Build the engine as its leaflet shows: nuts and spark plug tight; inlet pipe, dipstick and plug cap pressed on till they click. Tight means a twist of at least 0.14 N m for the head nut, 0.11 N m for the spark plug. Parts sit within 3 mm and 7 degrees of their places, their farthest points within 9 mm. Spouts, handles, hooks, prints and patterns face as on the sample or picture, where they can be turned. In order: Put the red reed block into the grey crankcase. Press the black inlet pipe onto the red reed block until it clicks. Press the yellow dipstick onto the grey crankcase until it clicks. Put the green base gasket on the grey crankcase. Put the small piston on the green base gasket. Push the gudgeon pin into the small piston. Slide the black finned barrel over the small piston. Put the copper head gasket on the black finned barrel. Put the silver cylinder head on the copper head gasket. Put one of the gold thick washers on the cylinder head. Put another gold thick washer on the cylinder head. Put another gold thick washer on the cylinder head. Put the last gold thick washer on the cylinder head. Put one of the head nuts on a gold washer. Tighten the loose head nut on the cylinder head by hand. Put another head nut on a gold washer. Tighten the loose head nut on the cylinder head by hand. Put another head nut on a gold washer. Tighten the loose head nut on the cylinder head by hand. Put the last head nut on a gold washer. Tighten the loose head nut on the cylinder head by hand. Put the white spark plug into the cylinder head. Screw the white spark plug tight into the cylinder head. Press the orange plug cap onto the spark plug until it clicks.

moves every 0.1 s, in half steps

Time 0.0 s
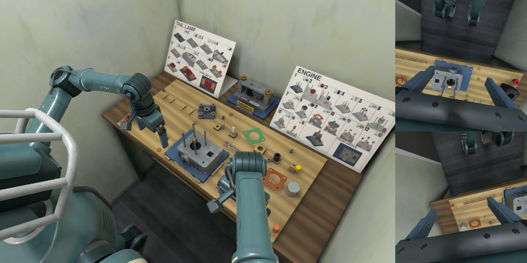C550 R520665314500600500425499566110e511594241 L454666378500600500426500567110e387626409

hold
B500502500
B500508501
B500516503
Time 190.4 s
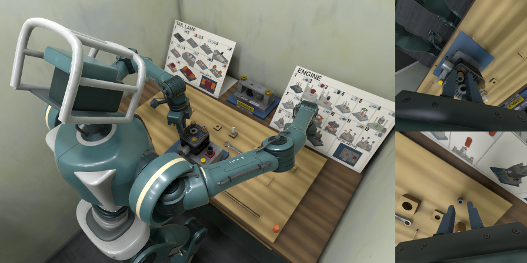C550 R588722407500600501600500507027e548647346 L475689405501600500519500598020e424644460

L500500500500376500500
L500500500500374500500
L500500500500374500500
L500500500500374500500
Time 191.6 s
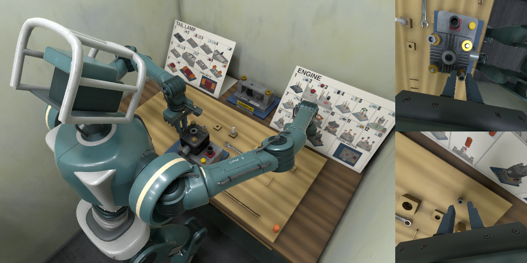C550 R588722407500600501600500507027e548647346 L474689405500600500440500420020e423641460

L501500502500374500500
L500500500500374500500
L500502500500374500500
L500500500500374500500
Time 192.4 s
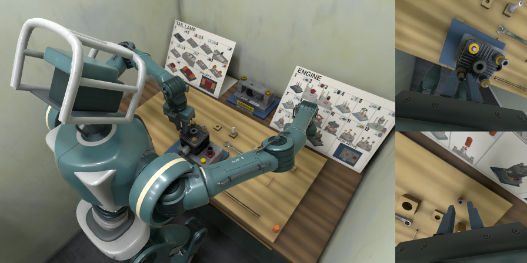C550 R588722407500600501600500507027e548647346 L475689405501600500591499458020e423637460

L500498500500424500500
L500500500500468500500
L500500500500494500500
hold
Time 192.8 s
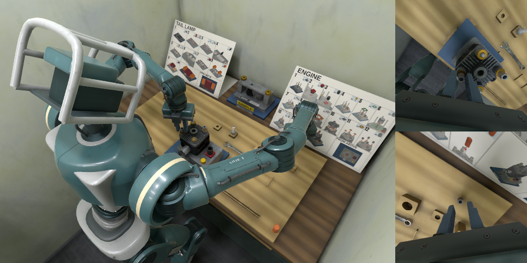C550 R588722407500600501600500507027e548647346 L474689405501600500598499481020e423636460

L500500500500502500480
L500500500500508500500
L500500500500522500500
L500500500500560500500
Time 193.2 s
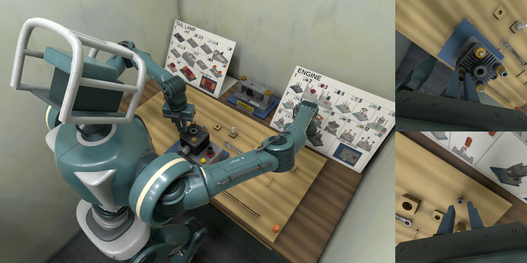C550 R588722407500600501600500507027e548647346 L475689405501600500595499470012e423636460

L500500500500598500500
L500500500500616500500
L498500501500620500500
L498500501500620500500
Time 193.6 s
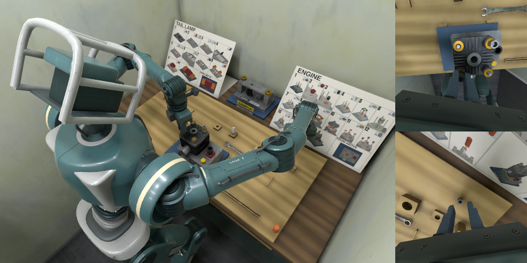C550 R588722407500600501600500507027e548647346 L475689405501600500543499410012e423638460

L498500501500620500500
L498500501500620500500
L497500502502620499500
L497500502502622499500e497502502
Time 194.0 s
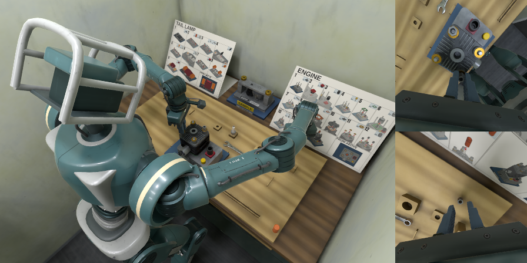C550 R588722407500600501600500507027e548647346 L475689404501600500460500408012e424640460

L498500504500622500500
L498500504501620502500
L498500504503620500500
L499500506503620500500
